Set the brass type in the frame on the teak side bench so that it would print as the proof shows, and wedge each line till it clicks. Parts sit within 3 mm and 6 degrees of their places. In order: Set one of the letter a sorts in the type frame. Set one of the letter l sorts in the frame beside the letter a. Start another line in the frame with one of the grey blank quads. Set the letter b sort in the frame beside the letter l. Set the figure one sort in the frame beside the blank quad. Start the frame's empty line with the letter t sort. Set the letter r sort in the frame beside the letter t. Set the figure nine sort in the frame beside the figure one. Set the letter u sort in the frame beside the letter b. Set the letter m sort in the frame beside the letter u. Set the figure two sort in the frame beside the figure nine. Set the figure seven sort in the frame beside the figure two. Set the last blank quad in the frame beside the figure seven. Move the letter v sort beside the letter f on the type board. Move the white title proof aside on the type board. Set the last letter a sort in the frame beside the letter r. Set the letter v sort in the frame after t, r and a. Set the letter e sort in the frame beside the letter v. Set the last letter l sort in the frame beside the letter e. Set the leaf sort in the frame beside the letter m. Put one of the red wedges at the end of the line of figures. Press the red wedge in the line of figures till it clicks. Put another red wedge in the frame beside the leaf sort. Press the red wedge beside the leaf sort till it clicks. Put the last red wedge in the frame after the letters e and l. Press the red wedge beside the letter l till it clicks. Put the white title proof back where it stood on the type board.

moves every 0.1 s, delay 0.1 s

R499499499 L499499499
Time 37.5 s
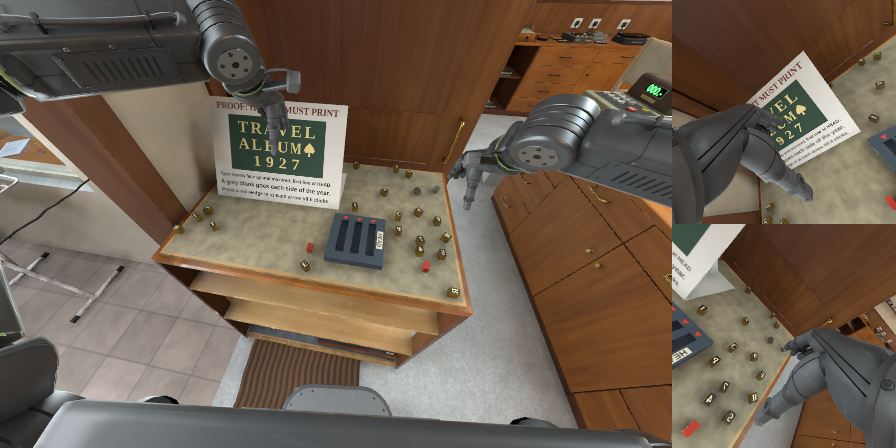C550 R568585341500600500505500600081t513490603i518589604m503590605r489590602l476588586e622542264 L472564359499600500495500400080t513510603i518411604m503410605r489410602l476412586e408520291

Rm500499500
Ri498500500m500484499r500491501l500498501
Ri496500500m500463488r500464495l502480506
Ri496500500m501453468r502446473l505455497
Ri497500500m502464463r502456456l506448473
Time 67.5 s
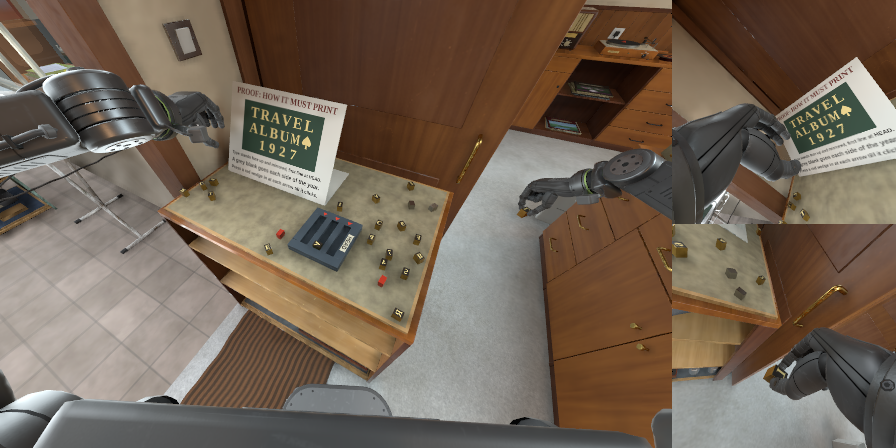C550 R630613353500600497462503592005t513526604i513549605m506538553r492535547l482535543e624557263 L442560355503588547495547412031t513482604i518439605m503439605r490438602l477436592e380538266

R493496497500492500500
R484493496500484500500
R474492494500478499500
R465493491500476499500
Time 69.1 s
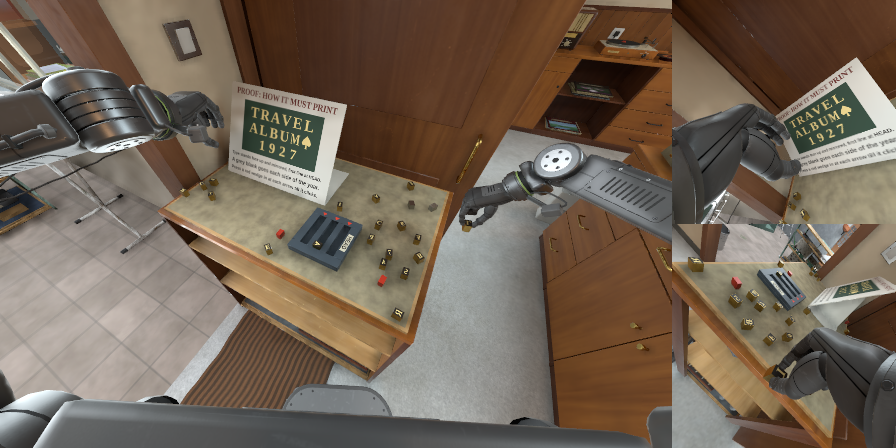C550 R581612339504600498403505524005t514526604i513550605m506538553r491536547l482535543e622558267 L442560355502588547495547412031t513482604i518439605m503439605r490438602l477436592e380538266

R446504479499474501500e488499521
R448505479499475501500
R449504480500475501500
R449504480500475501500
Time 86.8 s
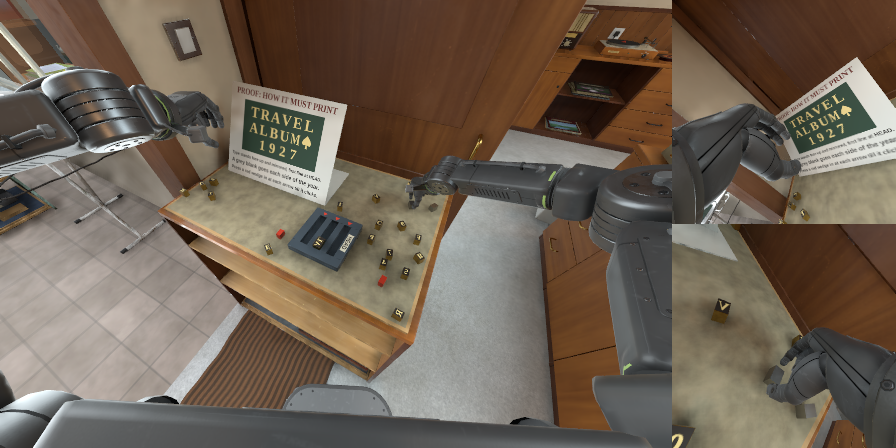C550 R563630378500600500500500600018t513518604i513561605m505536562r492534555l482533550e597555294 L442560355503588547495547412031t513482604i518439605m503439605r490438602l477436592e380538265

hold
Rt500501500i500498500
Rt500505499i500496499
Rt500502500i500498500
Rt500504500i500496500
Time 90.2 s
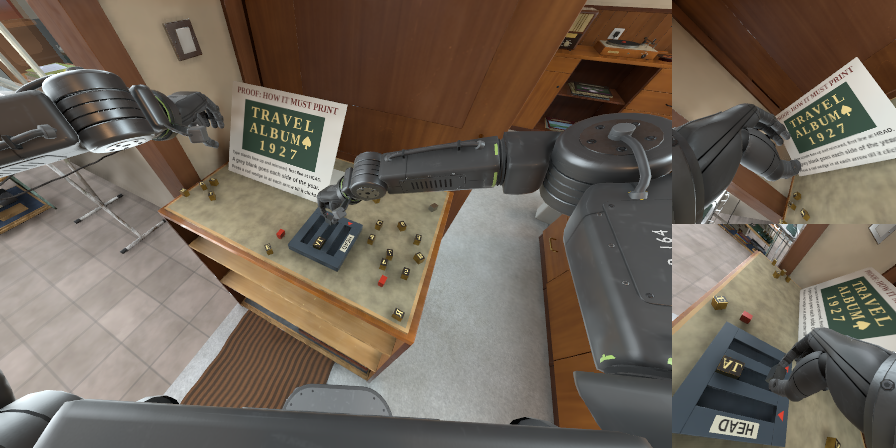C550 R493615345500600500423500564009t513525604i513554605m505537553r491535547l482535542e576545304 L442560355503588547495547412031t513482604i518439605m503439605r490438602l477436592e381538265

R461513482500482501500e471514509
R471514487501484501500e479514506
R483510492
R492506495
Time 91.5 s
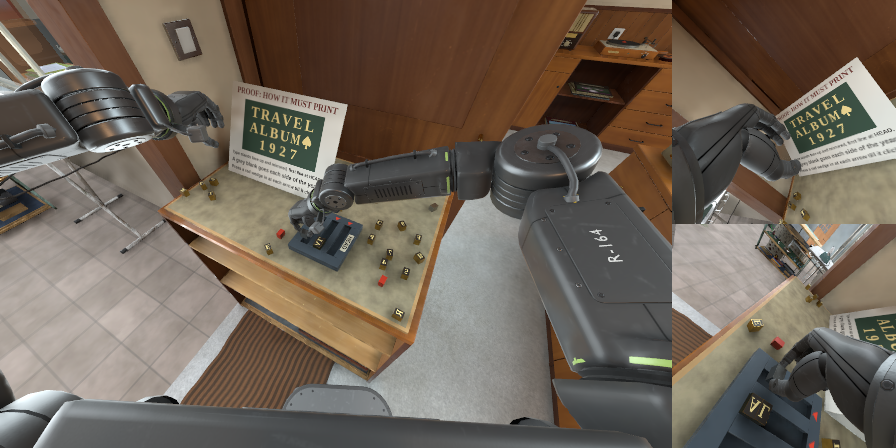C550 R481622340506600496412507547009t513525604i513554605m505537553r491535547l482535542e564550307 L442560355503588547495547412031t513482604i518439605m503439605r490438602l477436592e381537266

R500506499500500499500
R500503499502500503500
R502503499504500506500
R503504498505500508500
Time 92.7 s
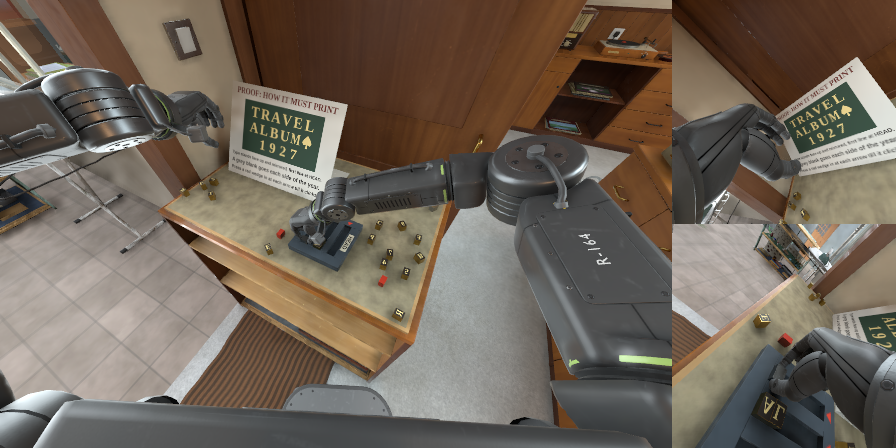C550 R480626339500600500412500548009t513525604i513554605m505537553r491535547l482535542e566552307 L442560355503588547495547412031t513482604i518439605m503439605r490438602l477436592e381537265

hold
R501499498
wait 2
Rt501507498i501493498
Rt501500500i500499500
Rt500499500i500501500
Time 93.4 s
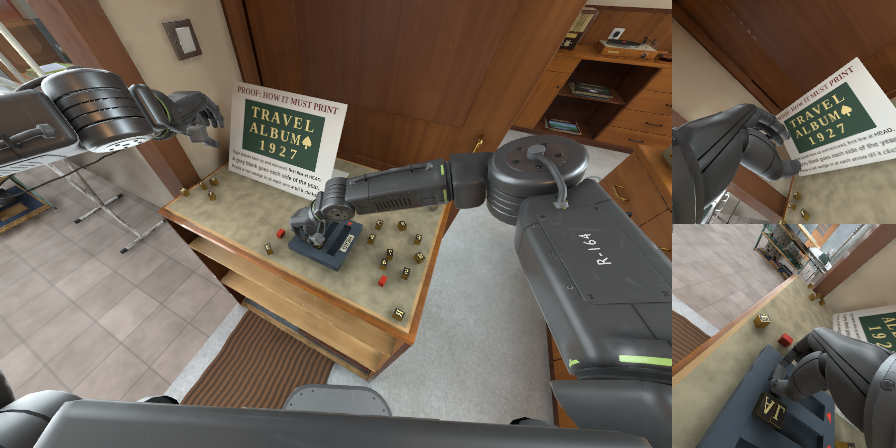C550 R480626339500600500412500548009t513524604i513555605m505537553r491535547l482535542e566552307 L442560355503588547495547412031t513482604i518439605m503439605r490438602l477436592e381537265

R501499498t500498500i500501500
Rt500498500i500502500
Rt500498500
hold
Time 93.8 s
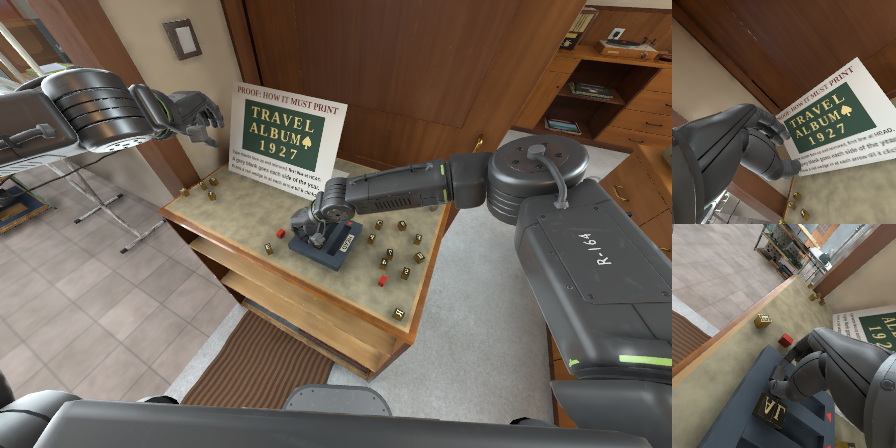C550 R480626339500600500412500548013t513522604i513557605m505537553r491535547l482535542e566552307 L442560355503588547495547412031t513482604i518439605m503439605r490438602l477436592e381537266

Rt500498500i500501500m500499502r500500501l500500501
R501496499m500500505r500498503l500498504
R500489499i500501500m500500505r500499505l500499503e498492500
R500479499m500500505l501499505e500486499
R500469499m500500502r500500502e502481498
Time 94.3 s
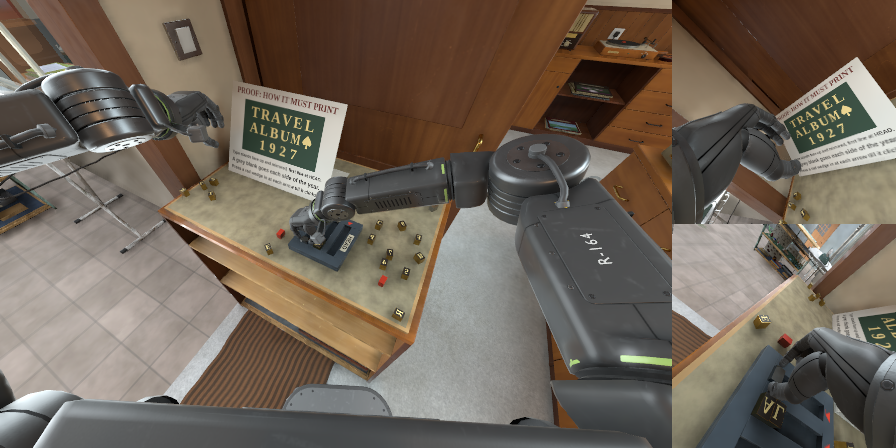C550 R480625339500600500412500548015t513520604i513559605m505537557r492534551l481534546e566550306 L442560355503588547495547412031t513482604i518439605m503439605r490438602l477436592e381537265

R511467498500503500500t500497500i500502500m500500502r500500502l501499503e513478495
R529472496499508500500m500500502l500499502e526480492
R548483493499513500500r500500502l500500501e542483487
R561494491499516501500m500500502r500500502l500500501e551490483
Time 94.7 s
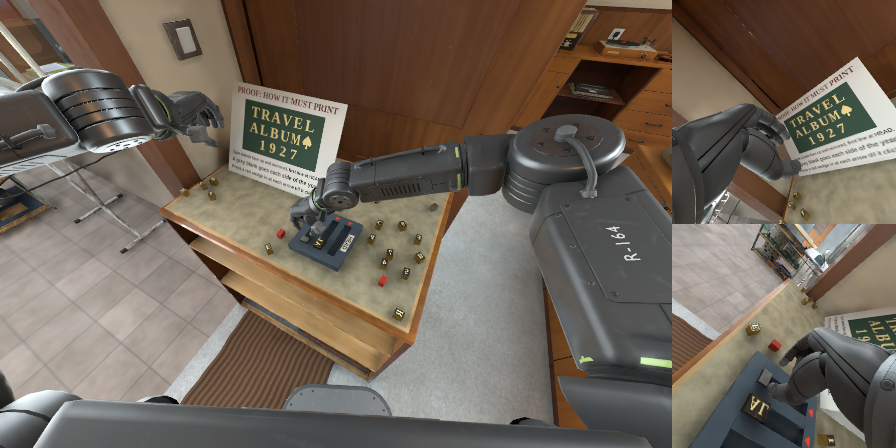C550 R485615339500600499415500552018t513518604i513561605m505537560r492534553l482533549e574543304 L442560355503588547495547412031t513482604i518439605m503439605r490438602l477436592e381537266

R568502489499517501500m500500502
R570508487499516501500
R570510487500516500500r500500501
R570511486500515499500e556509467
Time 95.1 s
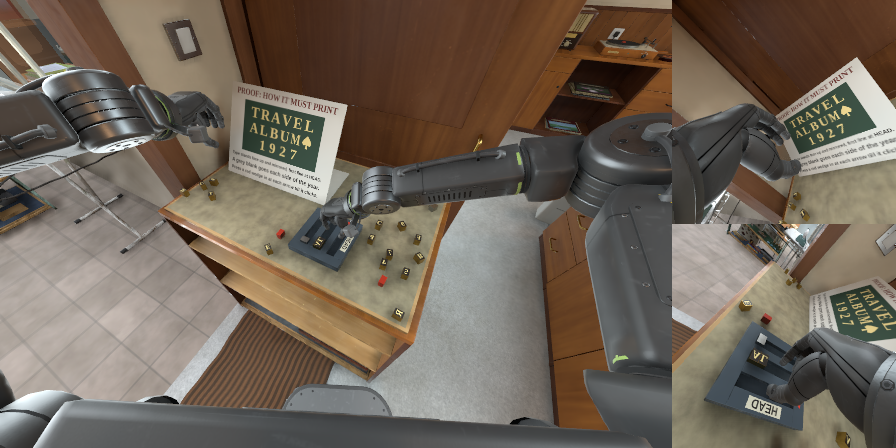C550 R506616336498600499425499566019t513517604i513561605m505537562r492534555l482533550e592544297 L442560355503588547495547412031t513482604i518439605m503439605r490438602l477436592e380538266

R571511486500515499500e553507463
R571510486499514499500
R570509486499514499500
R569507487500514499500
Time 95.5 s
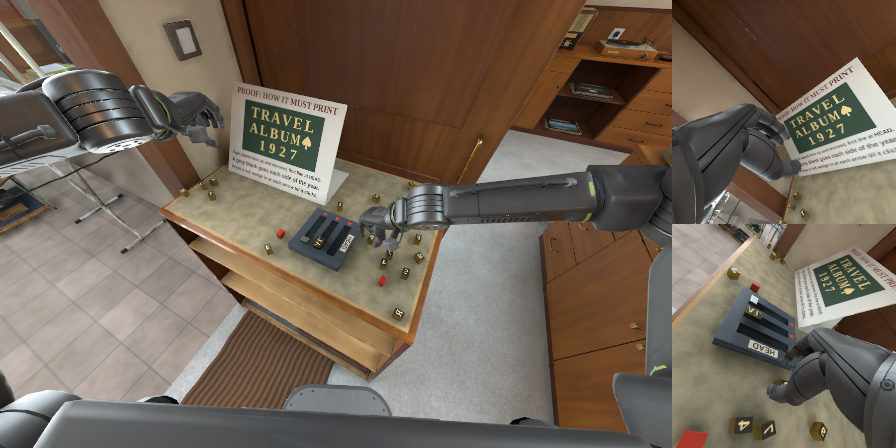C550 R528619332499600500437499578019t513517604i513561605m505537562r492534556l482533550e609547284 L442560355503588547495547412031t513482604i518439605m503439605r490438602l477436592e380538266

R565506488500513499500
R559505489500512499500
R549506491500510499500
R539508493500510499500
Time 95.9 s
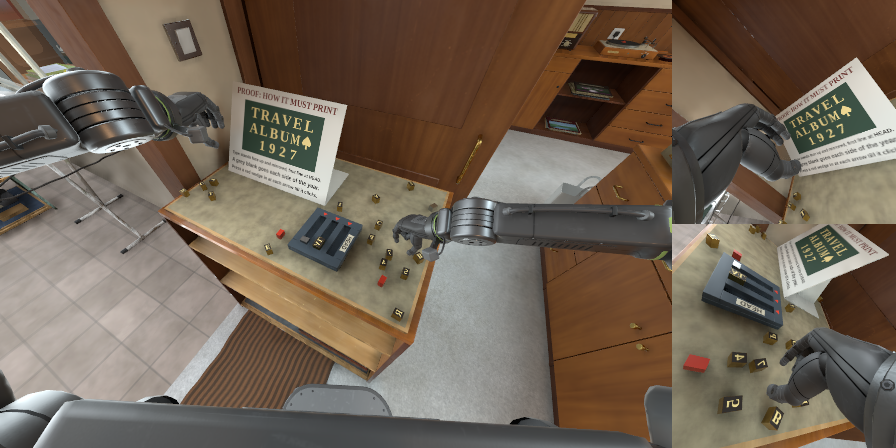C550 R548621328499600500449499586019t513517604i513561605m505537562r492534556l482533550e621550269 L442560355503588547495547412031t513482604i518439605m503439605r490438602l477436592e380538266

R526508495500508499500
R515506497
hold
hold
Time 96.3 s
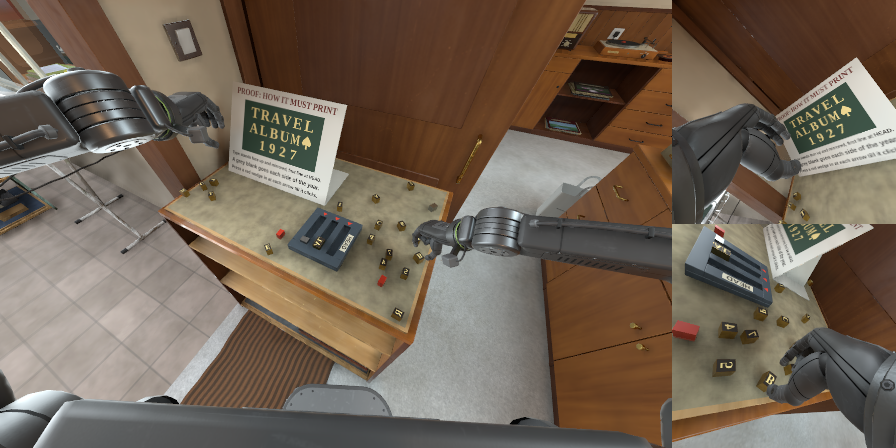C550 R557623327500600500456500590019t513517604i513561605m505537562r492534556l482533550e623552264 L442560355503588547495547412031t513482604i518439605m503439605r490438602l477436592e380538266

hold
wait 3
R499500500
hold
hold
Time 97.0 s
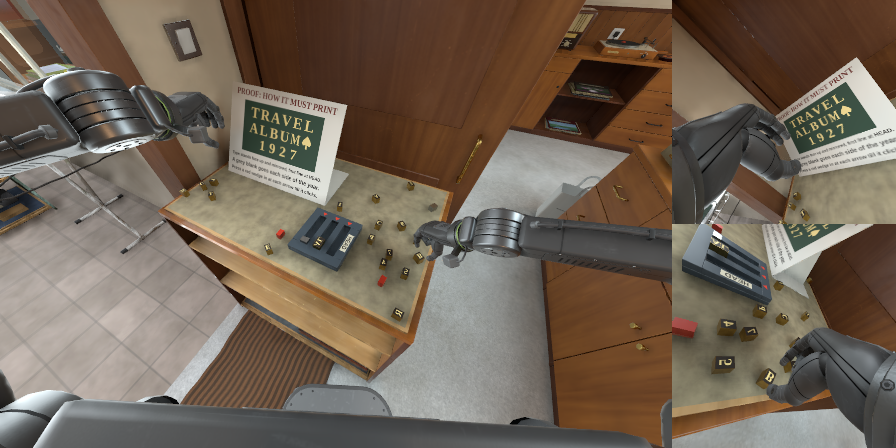C550 R557624327500600500456500590019t513517604i513561605m505537562r492534556l482533550e623552264 L442560355503588547495547412031t513482604i518439605m503439605r490438602l477436592e380538266

hold
hold
R499508499
R499515500500501500500
R499519500
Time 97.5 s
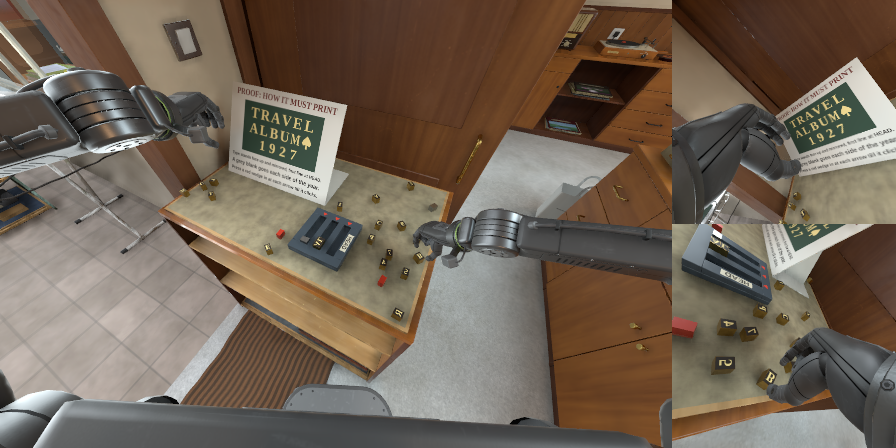C550 R556626328500600500456500590019t513517604i513561605m505537562r492534556l482533550e623553265 L442560355503588547495547412031t513482604i518439605m503439605r490438602l477436592e380538266

R500517500
hold
hold
R499501499
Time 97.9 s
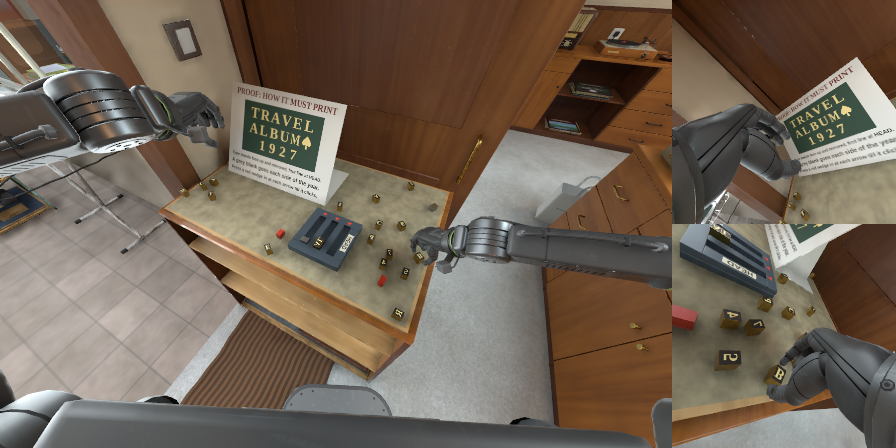C550 R556630328500600500457500590019t513517604i513561605m505537562r492534556l482533550e622555266 L442560355503588547495547412031t513482604i518439605m503439605r490438602l477436592e380538266

Rt500502500i500498500
Rt500504500i500496499
Rt500502500i500499500
Rt500503499i500496499r500500499
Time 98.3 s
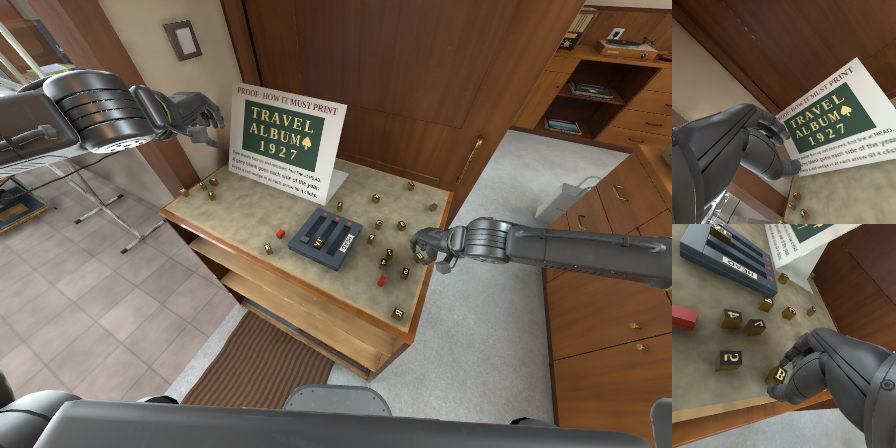C550 R556630328500600500457500590014t513521604i513558605m505537562r492534555l482533550e622555266 L442560355503588547495547412031t513482604i518439605m503439605r490438602l477436592e380538266

Rt500501500i500499500r500499500
Rt500503500i500496500r500499500
Rr500500501
Rt500503500i500497500r500501500
Rt500498500i500496500
Ri500496500
Rt500504499i500496499
Rt501511498i501492497m500500498r500500498l500500498
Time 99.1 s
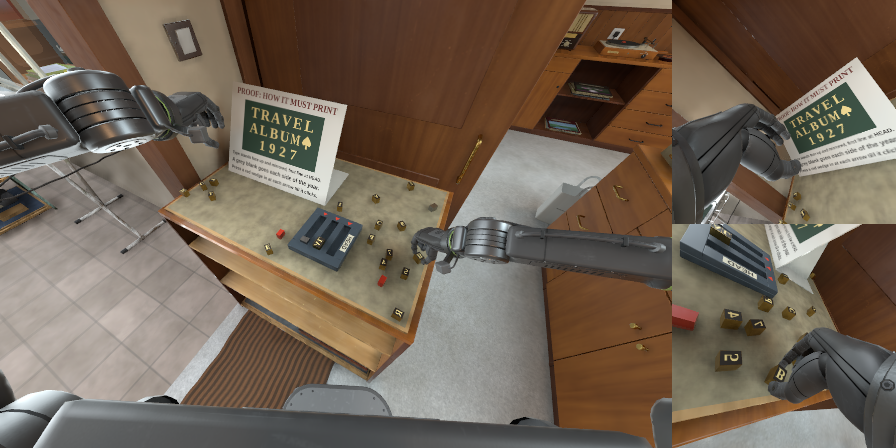C550 R556630328500600500457500590011t513521604i513553605m505537562r492534555l482533550e622555266 L442560355503588547495547412031t513482604i518439605m503439605r490438602l477436592e380538266

Rt501516496i502488495m500500497l501500498
R501498499i502488496r500500497
R500493499i502487496m500500497l501500498
R500487499r500500498
R500479499m500500497r500500498l500500498
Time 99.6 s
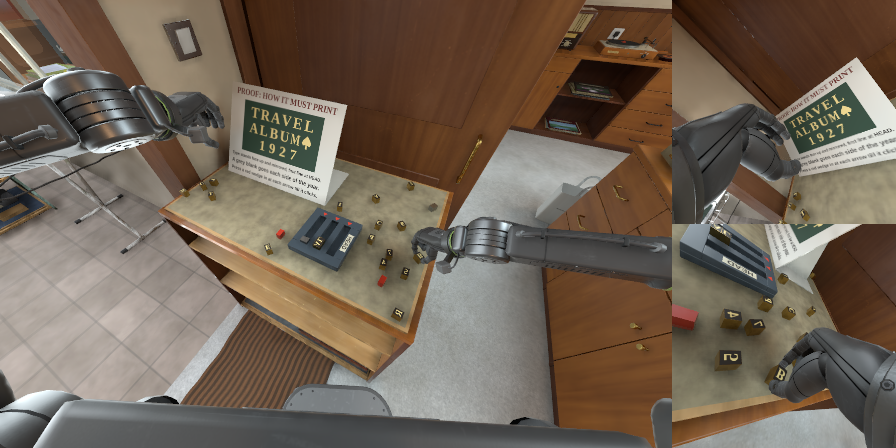C550 R556629328500600500457500590009t513523604i513553605m505537558r492534552l483533547e622554266 L442560355503588547495547412031t513482604i518439605m503439605r490438602l477436592e380538266

R497473499500499500500r500500498l500500498
R484469502501494500500
R467469506502489499500m500500498r500500498l500500498
R450474511502485499500
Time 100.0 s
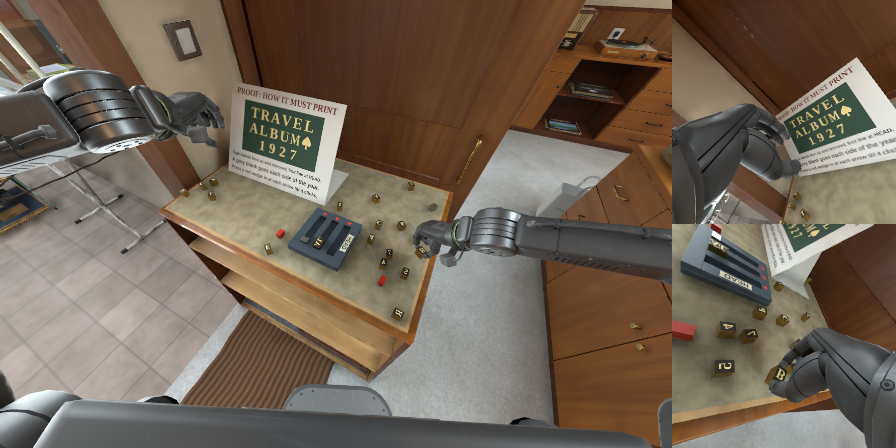C550 R554621328500600501454499589009t513523604i513553605m505537556r492534550l482533545e622551267 L442560355503588547495547412031t513482604i518439605m503439605r490438602l477436592e380538266

R439480515502483498500
R433486517502482499500m500500498r500501498l500501499e460485551
R432490517502482499500e453487551
R431494517501482500500e450489548
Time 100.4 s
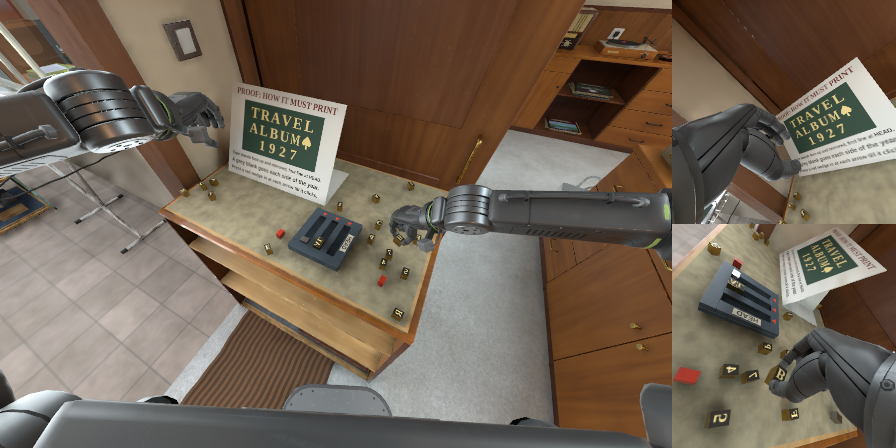C550 R535615333502600502438499579009t513523604i513553605m506537554r492534548l482533544e610546282 L442560355502588547495547412031t513482604i518439605m503439605r490438602l477436592e380538266

R431496517501482500500e446492545
R432499516500482501500e443496541
R433502515499483501500
R440505513498484502500
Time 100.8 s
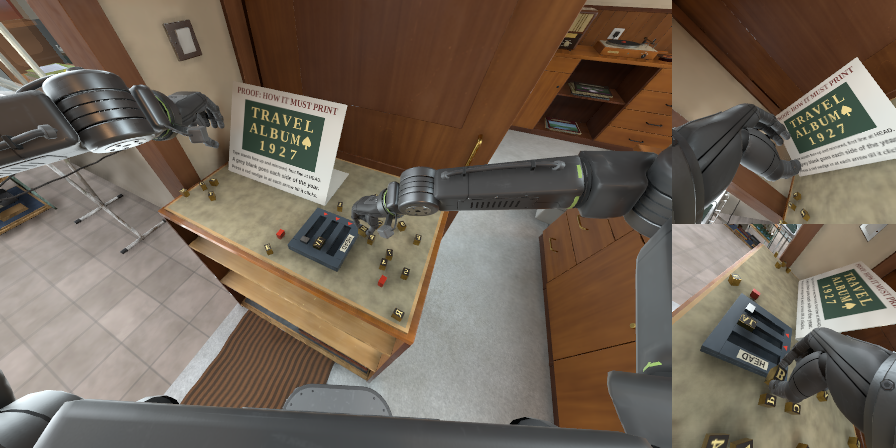C550 R513614339502600502424500565009t513523604i513553605m506537553r492535548l482534543e593544296 L442560355502588547495547412031t513482604i518439605m503439605r490438602l477436592e380538266

R447508510498485502500
R459511507499487502500
R470513504500489502500
R483510502500493501500
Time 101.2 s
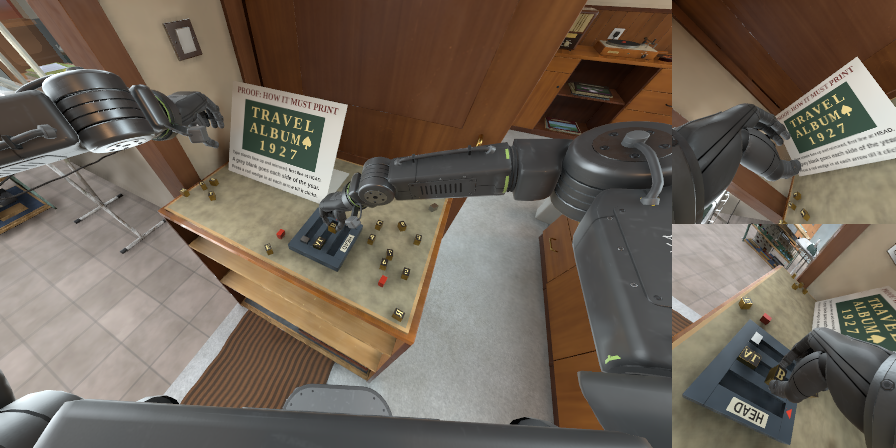C550 R496617342500600500414500552009t513523604i513553605m506537553r492535548l482534543e580547303 L442560355503588547495547412031t513482604i518439605m503439605r490438602l477436592e381538265

R493506500500496501500
hold
hold
hold
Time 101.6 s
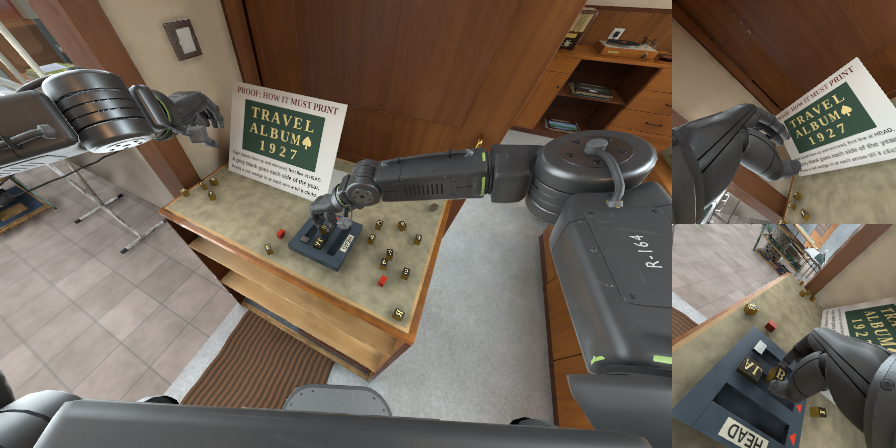C550 R493619343500600500412500547009t513523604i513553605m506537553r492535548l482534543e578549303 L442560355503588547495547412031t513482604i518439605m503439605r490438602l477436592e381538265

hold
hold
hold
R502500499
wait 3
R500506498498501495500
R499512498495502490500
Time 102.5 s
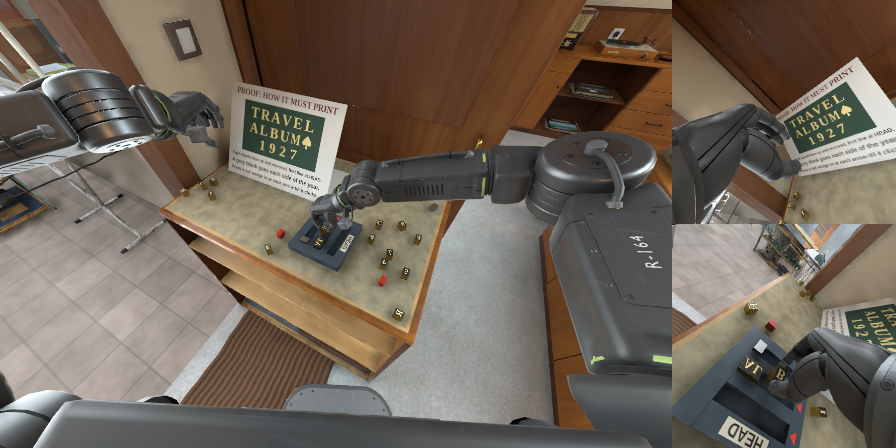C550 R493620343500600499412501547009t513523604i513553605m506537553r492535548l482534543e578549304 L442560355503588547495547412031t513482604i518439605m503439605r490438602l477436592e380538266

R498514498495502490500
R499511498e485500504
R499506499500500499500
R500503499502500503500
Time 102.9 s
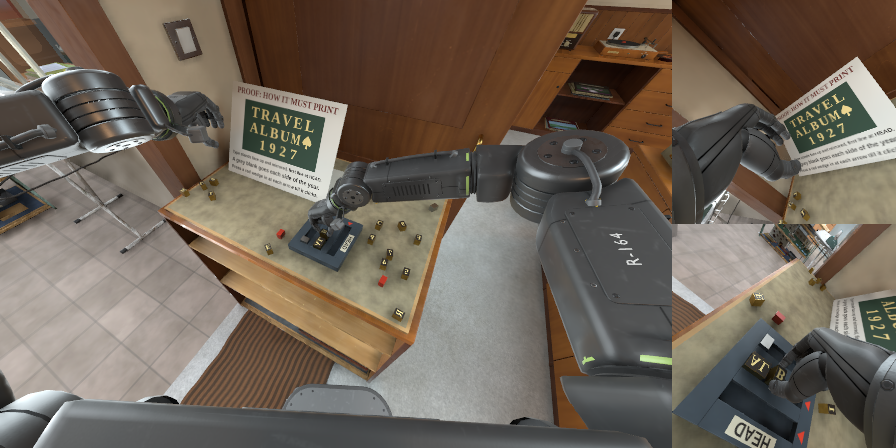C550 R493624342509599495413510549009t513523604i513553605m506537553r492535548l482534543e573549305 L442560355503588547495547412031t513482604i518439605m503439605r490438602l477436592e381537265

R502504499504500506500
R503506497505500508500
R503506495504500507500
R501505494
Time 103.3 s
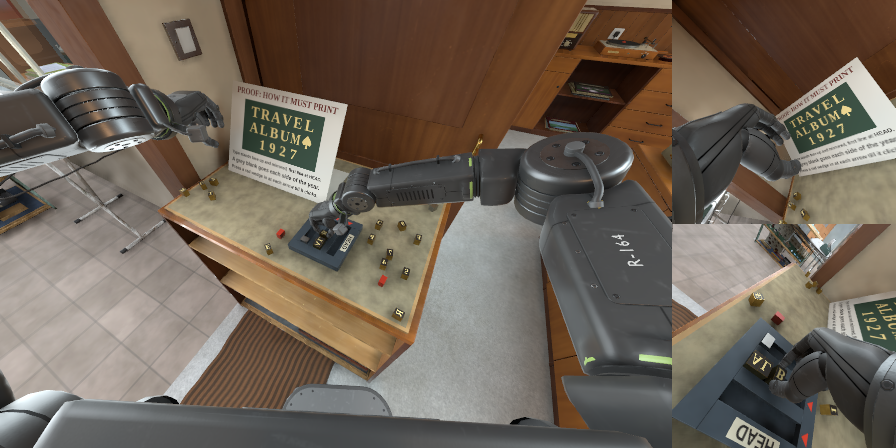C550 R493625342502600499413502549009t513523604i513553605m506537553r492535548l482534543e576551304 L442560355503588547495547412031t513482604i518439605m503439605r490438602l477436592e381537265

R500503494
R500501496
hold
hold
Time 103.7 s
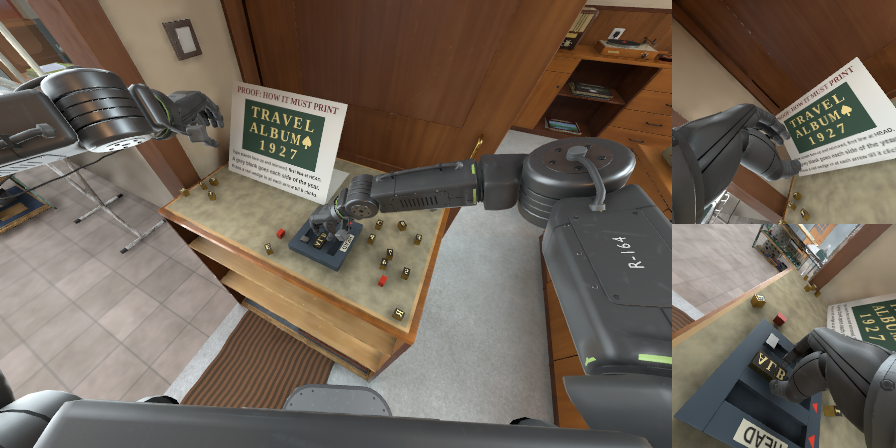C550 R493626341500600500413500549009t512523604i513553605m506537553r492535548l482534543e577552304 L442560355503588547495547412031t513482604i518439605m503439605r490438602l477436592e381537265

Rt502510498i502490497m500501500r500501499l500501500
Rt501503499i501497499r500501500
Rt500499500i500501500m500499500r500499500l500499500
Rt500499500m500499500r500499500l500499500
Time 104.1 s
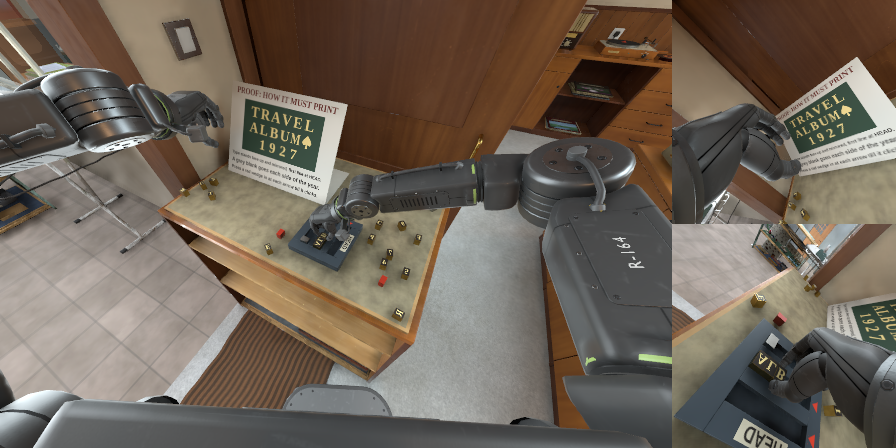C550 R493626341500600500413500549011t513522604i513555605m506537553r492534548l482534543e577552304 L442560355503588547495547412031t513482604i518439605m503439605r490438602l477436592e381537265

Rt500498500i500501500
Rt500498500i500502500
Rt500498500
Rt500499500
R501499499i500502500m500500504r500500502l500500501
R501493499m500500505r500500504l501499504
R501485498m500499506r500499504
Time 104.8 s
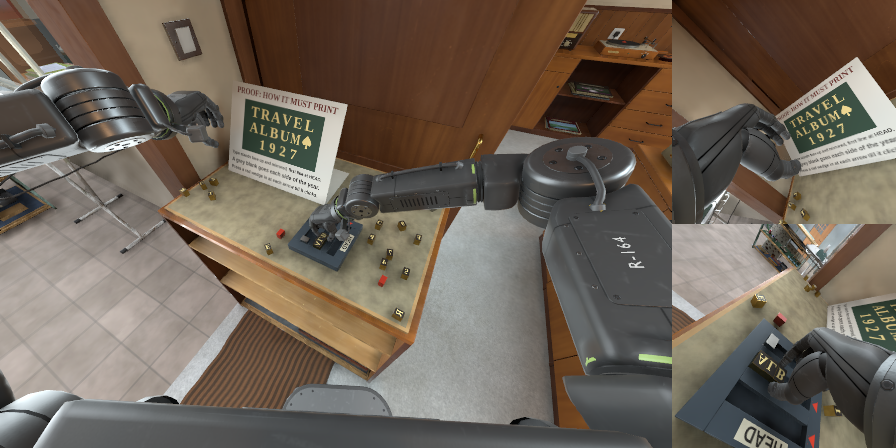C550 R493626341500600500413500549015t512520604i513558605m506536556r492534549l482533544e577552304 L442560355503588547495547412031t513482604i518439605m503439605r490438602l477436592e381537266

R501474498m500500505
R503465498500501500500t500497500i499503500m500500504r499501503e506479496
R514457498502507502500r499501503l500500501e518472490
R528453498504514503500l500500501
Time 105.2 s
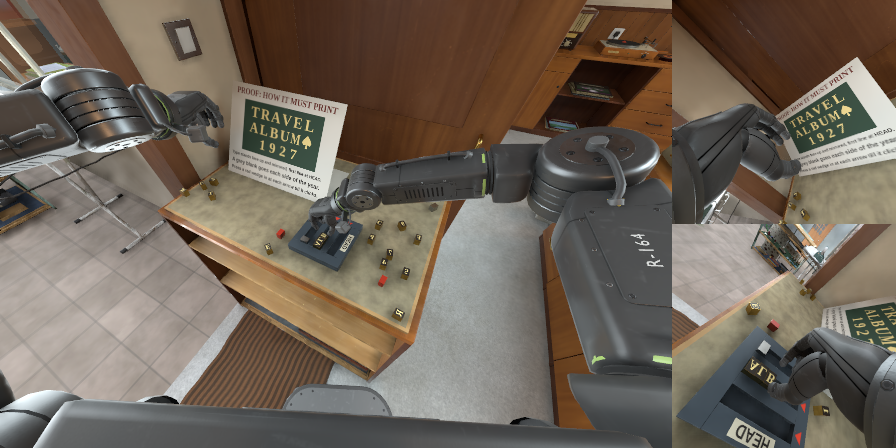C550 R494616341500600501414500550017t512518604i512561605m506536561r491534553l482533547e579546303 L442560355503588547495547412031t513482604i518439605m503439605r490438602l477436592e381538265

R542452499507519503500r500500502l500500501
R551452499508521503500l500500502
R555453500509522503500
R557454501510523503500m500500501
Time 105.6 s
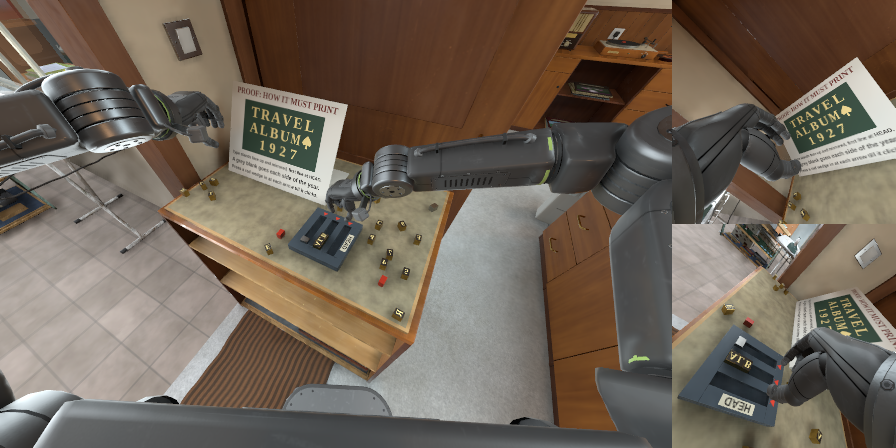C550 R508601342497600509427492567019t512517604i512561605m506536562r491534555l482532549e593538294 L442560355503588547495547412031t513482604i518439605m503439605r490438602l477436592e380538266

R557456503510523503500e544487463
R558457504510523503500e540490462
R558458504510522504500e537493461
R559458505511522504500e535498461
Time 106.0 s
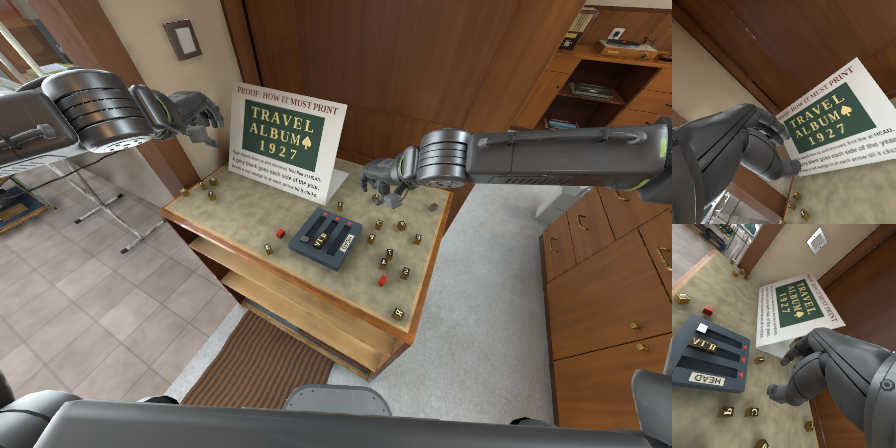C550 R526587343497598521446481582019t512517604i512561605m506536563r491534555l482532550e607534282 L442560355503588547495547412031t513482604i518439605m503439605r490438602l477436592e380538266

R560458505511522505500e533501460
R561459506511522506500e530504460
R562461505510521507500
R563462505509521507500
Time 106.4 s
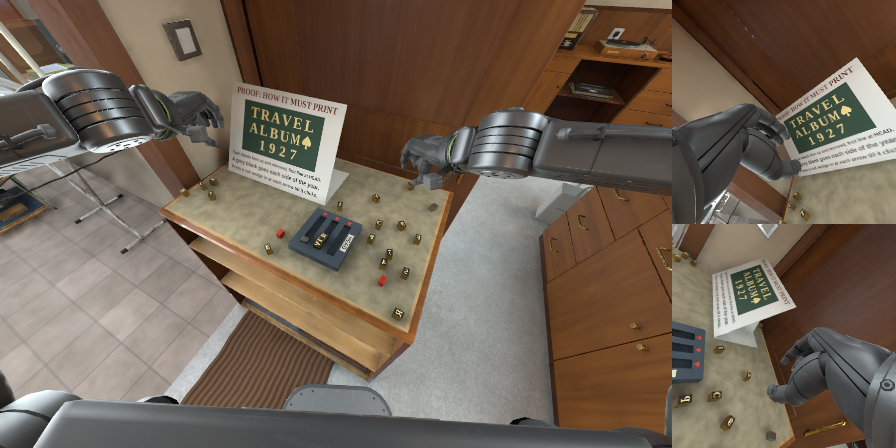C550 R545574346497594533469467589019t512517604i512561605m506536563r491534555l482532550e618535269 L442560355503588547495547412031t513482604i518439605m503439605r490438602l477436592e380538266

R563464504509521507500
R563467503508521506500
R558475501508521505500
R550483500508520504500
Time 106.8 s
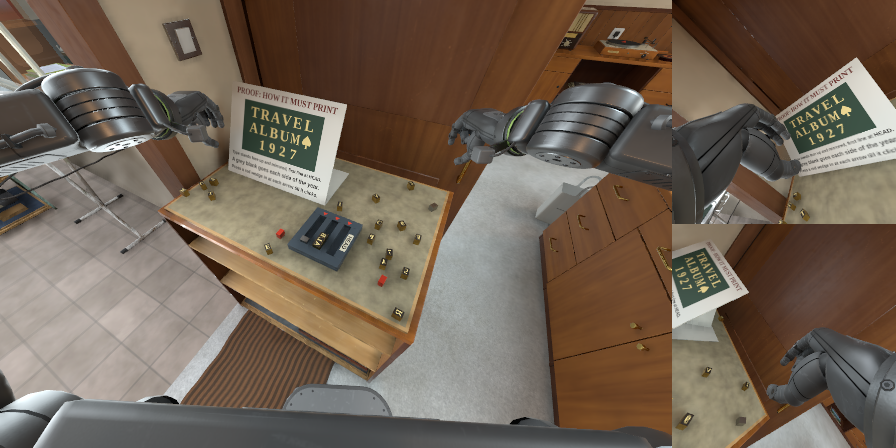C550 R565563348499590543492457590019t512517604i512561605m506536563r491534555l482532550e624539257 L442560355503588547495547412031t513482604i518439605m503439605r490438602l477436592e380537266

R533490499506514503500e506506486
R518496499e503501492
hold
hold
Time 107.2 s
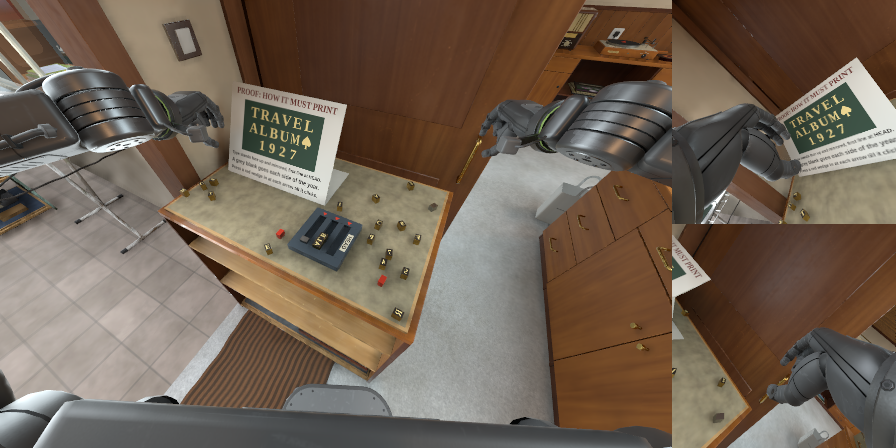C550 R573561348501588547504453588019t512517604i512561605m506536563r491534555l482532550e626541253 L442560355503588547495547412031t513482604i518439605m503439605r490438602l477436592e380538266

R500499499500501499500
R500499499
hold
hold
